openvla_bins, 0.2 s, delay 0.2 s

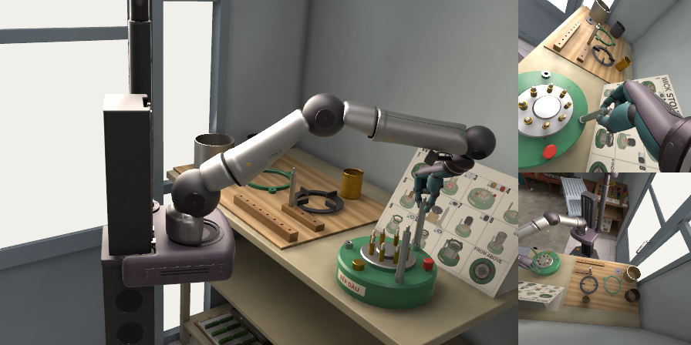R 419 83 1426, -6 92 38, -40 -37 84, 4, tips 15 34 124, 16 59 125, 7 45 63, -10 43 56, -22 42 51. Base. Camera 776, 6 -93 -37

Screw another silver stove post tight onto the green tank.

128 128 128 125 167 143 0 128 128 128 128 128 128 128 128 128 128 128 128 128 128 128 128 128 128
